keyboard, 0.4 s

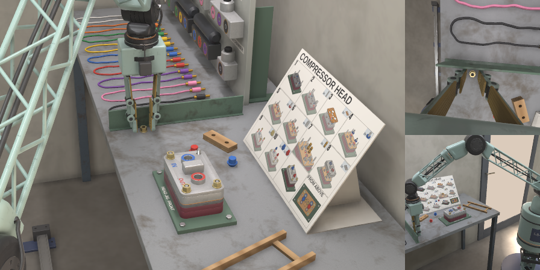R -143 900 1613, 0 100 0, 97 0 24, 37. Base. Camera 930, 1 50 86, 100 -3 0

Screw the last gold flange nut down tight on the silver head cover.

> x23
